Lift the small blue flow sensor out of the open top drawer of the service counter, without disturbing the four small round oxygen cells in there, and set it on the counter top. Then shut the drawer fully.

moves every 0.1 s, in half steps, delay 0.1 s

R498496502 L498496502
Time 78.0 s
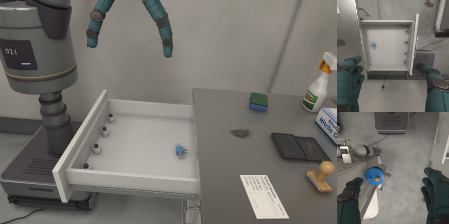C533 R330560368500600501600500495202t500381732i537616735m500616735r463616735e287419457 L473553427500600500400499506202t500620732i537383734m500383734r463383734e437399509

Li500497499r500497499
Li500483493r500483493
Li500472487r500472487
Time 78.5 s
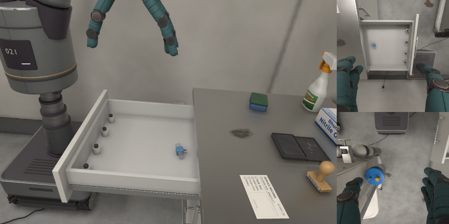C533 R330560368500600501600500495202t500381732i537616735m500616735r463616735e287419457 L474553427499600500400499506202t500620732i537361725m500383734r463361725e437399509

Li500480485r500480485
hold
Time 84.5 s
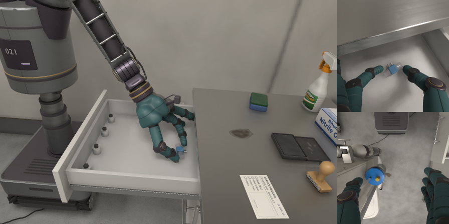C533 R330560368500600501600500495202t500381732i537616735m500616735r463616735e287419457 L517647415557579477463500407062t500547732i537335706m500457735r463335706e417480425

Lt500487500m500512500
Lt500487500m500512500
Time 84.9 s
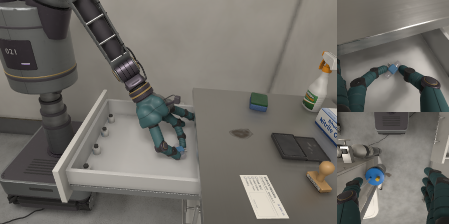C533 R330560368500600501600500495202t500381732i537616735m500616735r463616735e287419457 L517647415557579477463500407036t500533733i537335706m500469735r463335706e417480425

Lt500498498i500504504m500506497r500504504
Lt500495497i500510508m500511495r500510508
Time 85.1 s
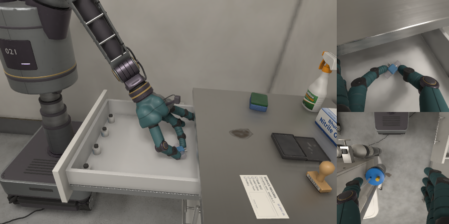C533 R330560368500600501600500495202t500381732i537616735m500616735r463616735e287419457 L517647415557579477463500407036t500533733i537336706m500469736r463336706e417480425

Lt500493497i500510508m500511496r500510508
L496494502t500492498i500510508m500511497r500510508
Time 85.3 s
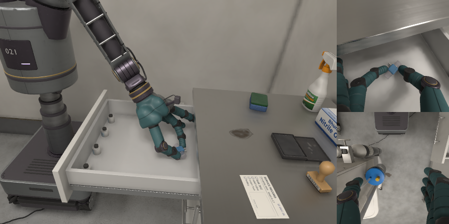C533 R330560368500600501600500495202t500381732i537616735m500616735r463616735e287419457 L517648415557579477463500407035t500533732i537342712m500470734r463342712e417480425

L484484503i500510507r500510508
L470470502t500492498i500510507r500510507
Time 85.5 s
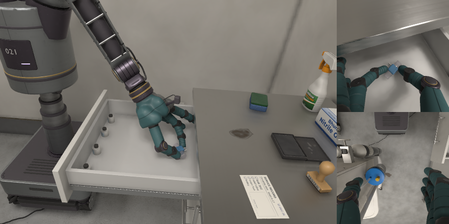C533 R330560368500600501600500495202t500381732i537616735m500616735r463616735e287419457 L517647415557579477463500407035t500533732i537347716m500470734r463346715e417480425

L456450503i500511507r500511507
L450432505500498500500i500511507r500511507e450442501
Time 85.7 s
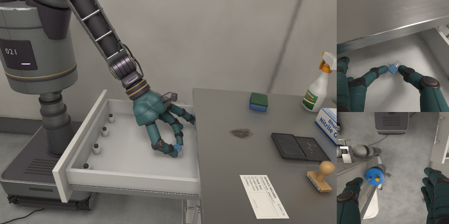C533 R330560368500600501600500495202t500381732i537616735m500616735r463616735e287419457 L513644415557579477462500407035t500533732i537354721m500470735r463354721e415477425

L454412505502498500500i500511506r500511506e442426508
L470400502504500500500i500511506r500511506e447418515
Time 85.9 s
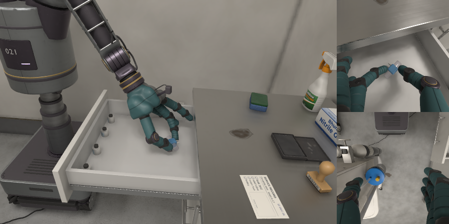C533 R330560368500600501600500495202t500381732i537616735m500616735r463616735e287419457 L508637416557579477463500407035t500533732i537361725m500470735r463360725e410470426

L500396502508500498500i500510505r500509505e463420522
L530400500508498496500i500509504r500509504e484430525
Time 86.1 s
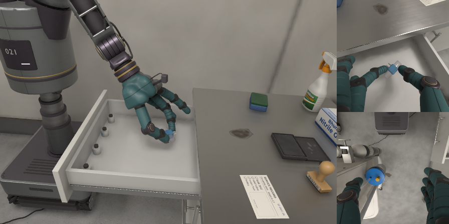C533 R330560368500600501600500495202t500381732i537616735m500616735r463616735e287419457 L505626416557579478462501407035t500533732i537368728m500470735r463367728e405461427

L558412498508498498500e508446526
R500498502 L578426499508500498500e528464524
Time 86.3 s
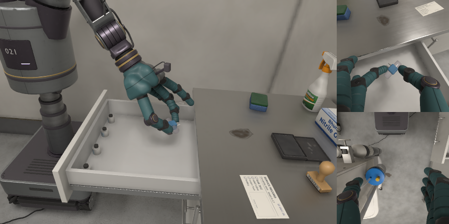C533 R330560368500600501600500495202t500381732i537616735m500616735r463616735e287419457 L509616416559579481463505407035t500533732i537373731m500470735r463373731e403453431

L594440498506500498500i500502501r500502501e548476525
L600452498504498498500e564488524
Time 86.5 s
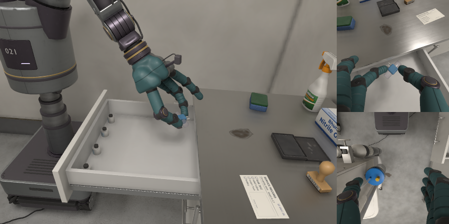C533 R330560368500600501600500495202t500381732i537616735m500616735r463616735e288419457 L518610415559579483463508408035t500533732i537375732m500470735r463375732e406448434

L604464498e578496527
L602476500498500498500
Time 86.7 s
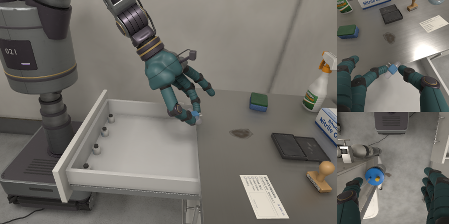C533 R330560368500600501600500495202t500381732i537616735m500616735r463616735e288419457 L529606415559579485464509407035t500533732i537376732m500470735r463375732e413445437

L598490502494502498500
L592496500492502500500
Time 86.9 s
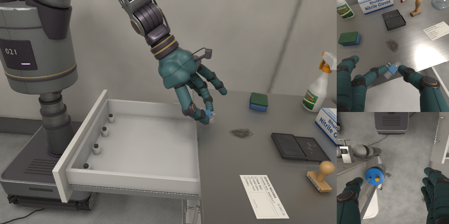C533 R330560368500600501600500495202t500381732i537616735m500616735r463616735e287419457 L540605414559579485464509407035t500533732i537376732m500470735r463376732e421445440

R496496502 L574504501492500502500
L552504501490500503500
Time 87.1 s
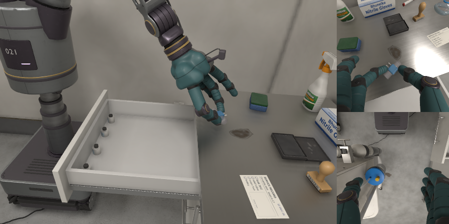C533 R330560368500600501600500495202t500381732i537616735m500616735r463616735e287419457 L550605414559579483464507407035t500533732i537376732m500470735r463376732e431446444

L524500501
L504496502496502498500
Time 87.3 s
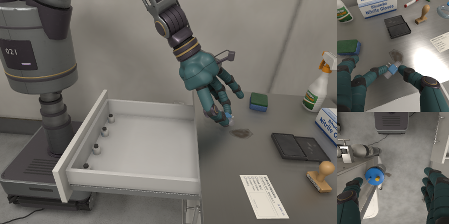C533 R330560368500600501600500495202t500381732i537616735m500616735r463616735e287419457 L555606414558579481464504407035t500533732i537376732m500470735r463376732e439447447

L494494500
hold
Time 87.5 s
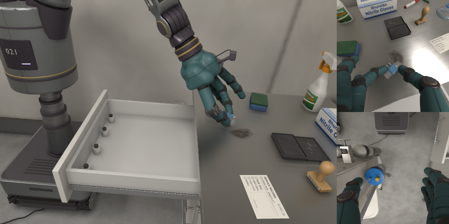C533 R330560368500600501600500495202t500381732i537616735m500616735r463616735e287419457 L555606414558579480463504407035t500533732i537376732m500470735r463376732e441447449

L498498502
L498512500
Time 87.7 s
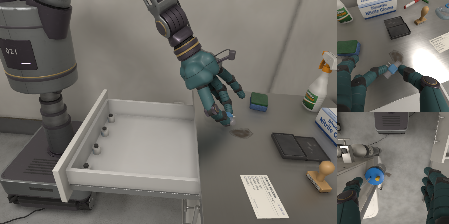C533 R330560367500600501600500495202t500381732i537616735m500616735r463616735e287419457 L555606414558579480463504407035t500533732i537376732m500470735r463376732e440447449

R498496504 L498524500
L496526500
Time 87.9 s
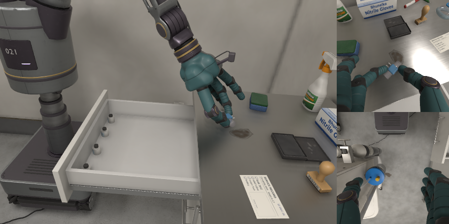C533 R330560368500600501600500495202t500381732i537616735m500616735r463616735e287419457 L555608414558579480463504407035t500533732i537376732m500470735r463376732e441448448

L496520502
L494516504
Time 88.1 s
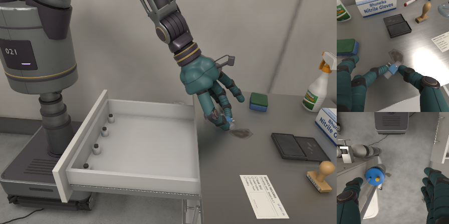C533 R330560368500600501600500495202t500381732i537616735m500616735r463616735e287419457 L555610413559579481463505407035t500533732i537376732m500470735r463374731e441450447

hold
L496508506
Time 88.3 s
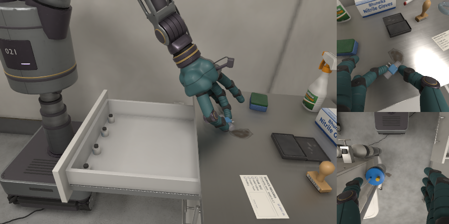C533 R330560368500600501600500495202t500381732i537616735m500616735r463616735e287419457 L555611413559579482463507408035t500533732i537376732m500470735r463373731e439452445

hold
Lt500495498m500509497r500502501
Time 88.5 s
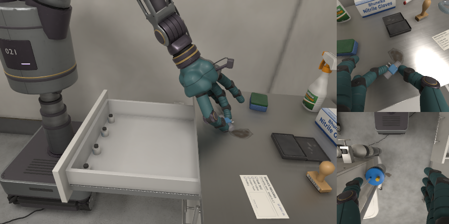C533 R330560368500600501600500495202t500381732i537616735m500616735r463616735e287419457 L554611413559579482462508408035t500533732i537376732m500470735r463373731e439452444

Lt500498499m500503499r500501500
Lt500501500m500499500r500499500
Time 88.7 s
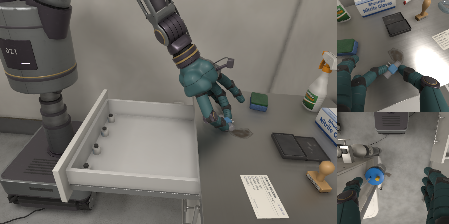C533 R330560368500600501600500495202t500381732i537616735m500616735r463616735e287419457 L554611413559579483463508408035t500533732i537376732m500470735r463373731e439453444

Lt500501500m500499500r500500501
Lt500502500m500498500r500501500
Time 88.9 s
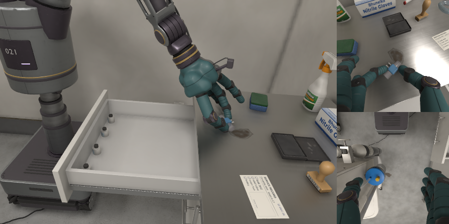C533 R330560368500600501600500495202t500381732i537616735m500616735r463616735e287419457 L554611413559579482462507408037t500534732i537376732m500468735r463372731e439453444

L498504508t500503500m500498500
Lt500506500i500493497m500494500r500494497
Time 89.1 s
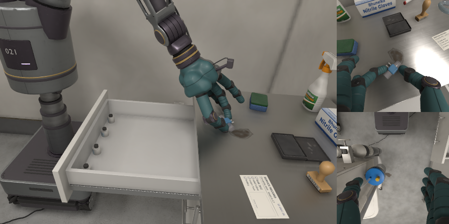C533 R330560368500600501600500495202t500381732i537616735m500616735r463616735e287419457 L554611413559579482463507408039t500535732i537376732m500467735r463372731e439453444

Lt500510500i500479489m500490500r500488494
Lt500511500i500478488m500490500r500477487
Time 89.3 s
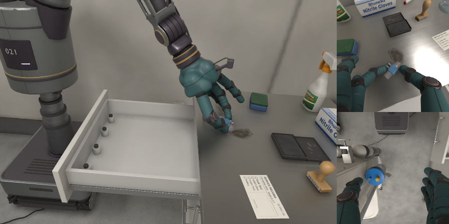C533 R330560368500600501600500495202t500381732i537616735m500616735r463616735e287419457 L555611413559579482463507407044t500537732i537372731m500464735r463369729e439453444

Lt500512500i500478486r500479487
Lt500511501i500480485r500471478
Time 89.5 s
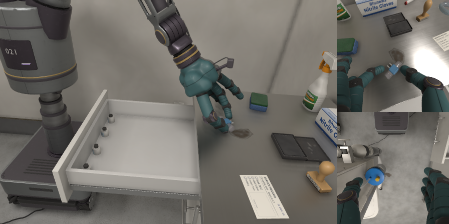C533 R330560368500600501600500495202t500381732i537616735m500616735r463616735e287419457 L555612414559579481463505407055t500541731i537356722m500458735r463355721e440452445

Lt500509501i500484488r500484487
Lt500507501i500489492r500492493
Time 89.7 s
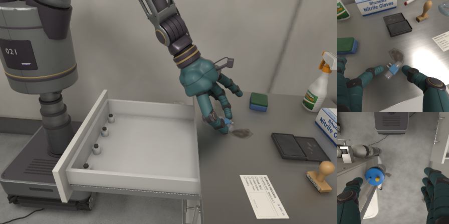C533 R330560368500600501600500495202t500381732i537616735m500616735r463616735e287419457 L555612414559579480463504407062t500546731i537344713m500456735r463338709e441452446

L496500502i500495496
L496496502r500498498
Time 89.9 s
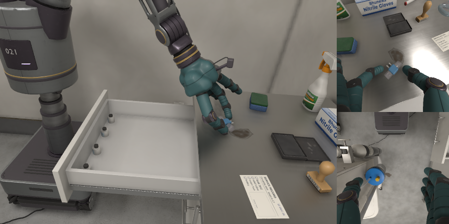C533 R330560368500600501600500495202t500381732i537616735m500616735r463616735e287419457 L555612413558579480463503407064t500548731i537336707m500456735r463338708e441452446

L492482504i500498498
L484464505t500502501
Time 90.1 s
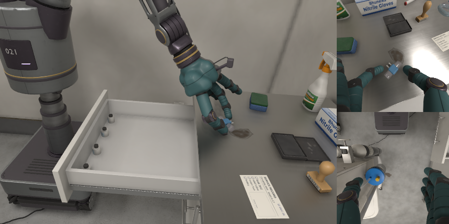C533 R330560368500600501600500495202t500381732i537616735m500616735r463616735e287419457 L554612413558579480463503407066t500550732i537338709m500456735r463338709e442451447

L468440508t500498500
L448432509500498502500t500496500e454446505
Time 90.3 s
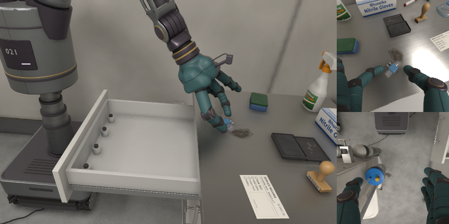C533 R330560368500600501600500495202t500381732i537616735m500616735r463616735e287419457 L553608414558579479463503407067t500551732i537338709m500456735r463338709e440449447

L423454511500494506500t500496500e441456494
L402486510502492508500t500497500
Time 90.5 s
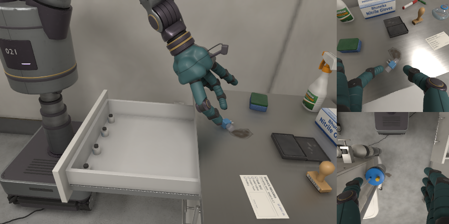C533 R330560368500600501600500495202t500381732i537616735m500616735r463616735e287419457 L547601415558579480464502407065t500549732i537338709m500456735r463338709e436442449

L390506509502492508500
L388510507503492510500
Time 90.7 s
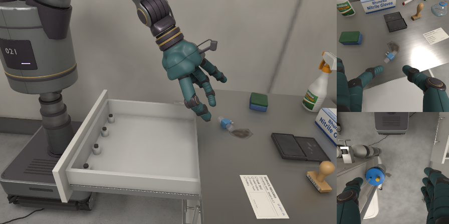C533 R330560368500600501600500495202t500381732i537616735m500616735r463616735e287419457 L536601416556581481466502406064t500548732i537338709m500456735r463338709e429437448

R498496502 L388508509503492510500
L388508509503492510500
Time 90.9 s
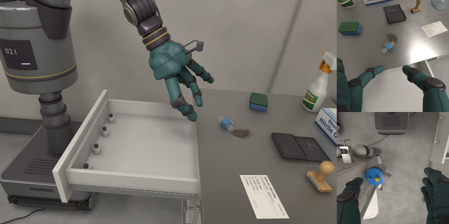C533 R330560368500600501600500495202t500381732i537616735m500616735r463616735e287419457 L525602417553583483469501405063t500547732i537338709m500456735r463338709e423435447

L386508511503492510500
L388508509503492510500
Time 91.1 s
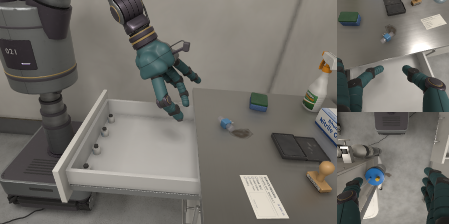C533 R330560368500600501600500495202t500381732i537616735m500616735r463616735e287419457 L513603418551585485471500404063t500547732i537338709m500456735r463338709e416433445

L388508507503492512500
L388508509503492512500
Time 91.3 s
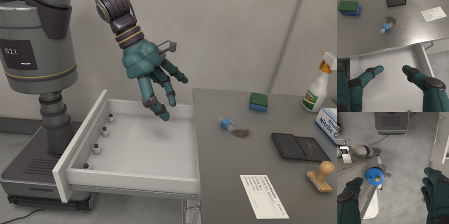C533 R330560368500600501600500495202t500381732i537616735m500616735r463616735e287419457 L502604419549586487474500403063t500547732i537338709m500456735r463338709e409431445

L388508509503492510500
L388508509503492510500
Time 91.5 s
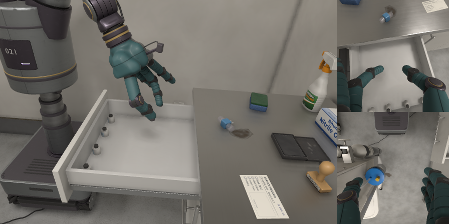C533 R330560368500600501600500495202t500381732i537616735m500616735r463616735e287419457 L490605420546588489477499403063t500547732i537338709m500456735r463338709e403430444

L388508509503492512500
L388508509503494512500
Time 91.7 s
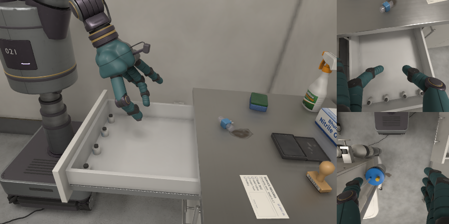C533 R330560368500600501600500495202t500381732i537616735m500616735r463616735e288419457 L479606421544589490480499402063t500547732i537338709m500456735r463338709e395429444

L388508509503494510500
L388508509503492510500
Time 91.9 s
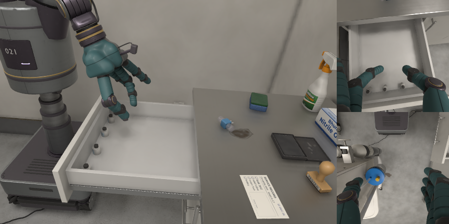C533 R330560368500600501600500495202t500381732i537616735m500616735r463616735e288419457 L467608422541591492482499402063t500547732i537338709m500456735r463338709e389427444

L388508509503492512500
L388508509503494512500
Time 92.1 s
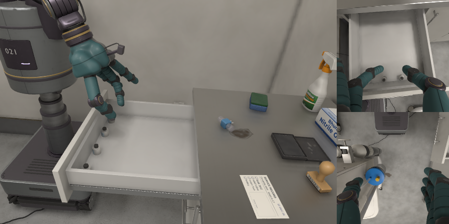C533 R330560368500600501600500495202t500381732i537616735m500616735r463616735e288419457 L456609423538592494485499401063t500547732i537338709m500456735r463338709e382427445

L388508509501494512500
L388508509501494512500
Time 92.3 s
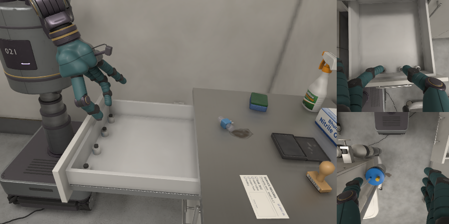C533 R330560368500600501600500495202t500381732i537616735m500616735r463616735e288419457 L444610424535594495488499401063t500547732i537338709m500456735r463338709e376426446

L388508509503492512500
L390512509503492510500
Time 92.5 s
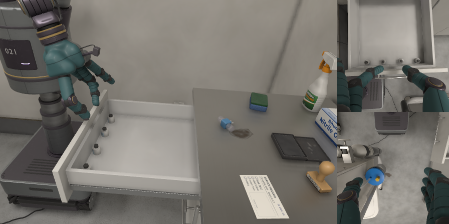C533 R330560368500600501600500495202t500381732i537616735m500616735r463616735e288419457 L433611425531595496491499400063t500547732i537338709m500456735r463338709e370425447

L394526509503494510500
L402544508501494512500
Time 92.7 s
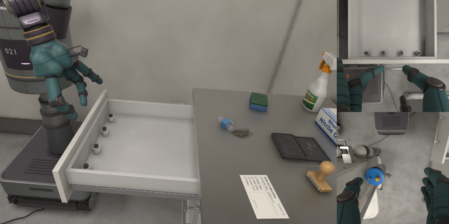C533 R330560368500600501600500495202t500381732i537616735m500616735r463616735e288419457 L422613426529596498494499400063t500547732i537338709m500456735r463338709e363425448

L426568507
L450586505
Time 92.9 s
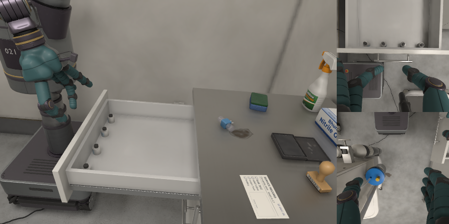C533 R330560368500600501600500495202t500381732i537616735m500616735r463616735e288419457 L412618427526597499497500400063t500547732i537338709m500456735r463338709e358428447

L478596503
L496590500
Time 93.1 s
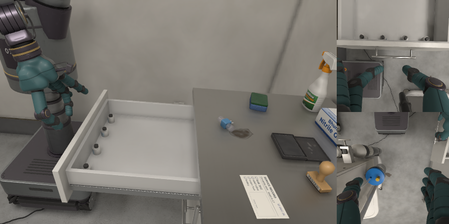C533 R330560368500600501600500495202t500381732i537616735m500616735r463616735e288419457 L407628427526596499496500400063t500547732i537338709m500456735r463338709e357435442

L506570502
L506546502
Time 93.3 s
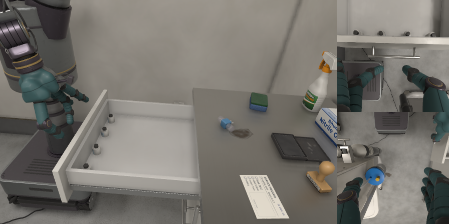C533 R330560367500600501600500495202t500381732i537616735m500616735r463616735e288419457 L408638427526596499496500400063t500547732i537338709m500456735r463338709e360443436

L504520502498500504500
L500504502
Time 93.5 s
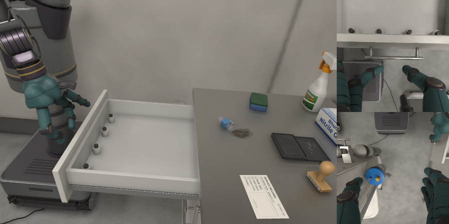C533 R330560368500600501600500495202t500381732i537616735m500616735r463616735e287419457 L408642427526597499496500400063t500547732i537338709m500456735r463338709e363448433

hold
hold
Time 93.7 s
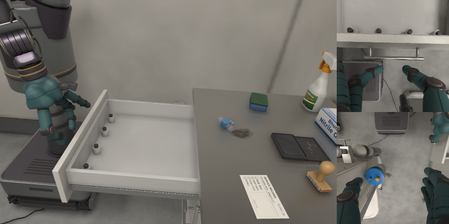C533 R330560368500600501600500495202t500381732i537616735m500616735r463616735e288419457 L408642427525597499496500400063t500547732i537338709m500456735r463338709e366449432

L516498501
L532500500
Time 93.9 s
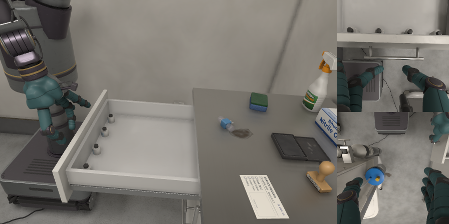C533 R330560368500600501600500495202t500381732i537616735m500616735r463616735e288419457 L408642427524597499496500400063t500547732i537338709m500456735r463338709e367448432

L544500499500500500500
L548498501500500496500
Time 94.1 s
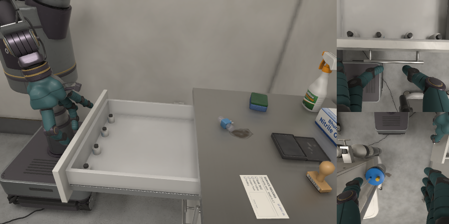C533 R330560368500600501600500495202t500381732i537616735m500616735r463616735e288419457 L413643427525597499496500400063t500547732i537338709m500456735r463338709e370449431

L562496500500500492500e500520492
L580498499499498488500e499526488
